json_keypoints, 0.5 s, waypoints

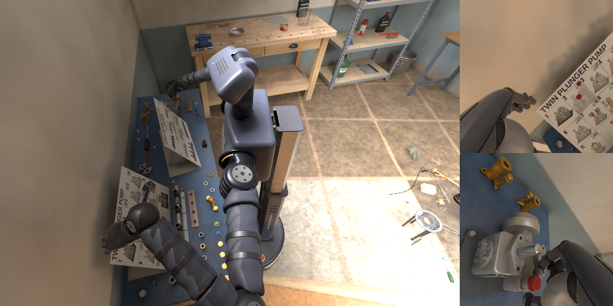R 495 -728 892, -12 -37 -92, 95 -30 -1, 17, tips 15 25 124, 15 69 125, 7 44 64, -10 42 57, -22 41 52. L 400 360 1176, 0 0 -100, -100 0 0, 96, tips 15 12 123, 21 -106 124, 4 -106 125, -13 -107 122, -28 -104 102. Base. Camera 75 584 1860, 3 -63 -77, -100 0 -4
{"right": {"points": [510.0, -683.3, 1002.8, 477.7, -722.3, 892.5, 512.7, -733.5, 892.2], "thumb": [14.9, 24.7, 124.0], "index": [15.4, 68.7, 125.0], "middle": [6.7, 44.1, 64.3], "ring": [-10.4, 41.9, 56.9], "little": [-22.3, 41.4, 52.3]}, "left": {"points": [400.2, 360.2, 1296.0, 342.1, 360.1, 1176.1, 458.1, 360.1, 1176.0], "thumb": [15.1, 12.0, 123.1], "index": [21.1, -105.7, 124.2], "middle": [4.0, -106.2, 125.3], "ring": [-12.5, -106.9, 121.5], "little": [-28.1, -104.4, 102.2]}, "base": [0.0, 0.0, 0.000]}

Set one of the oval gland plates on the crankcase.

{"right": {"points": [510.3, -683.2, 1037.5, 477.9, -722.3, 927.2, 513.7, -733.5, 927.0], "thumb": [15.0, 24.3, 124.0], "index": [15.4, 69.4, 125.0], "middle": [6.2, 43.4, 74.0], "ring": [-10.3, 40.7, 64.5], "little": [-20.9, 38.8, 58.2]}, "left": {"points": [400.4, 360.2, 1295.9, 342.2, 360.2, 1176.0, 458.2, 360.1, 1175.8]}, "base": [0.0, 0.0, 0.001]}
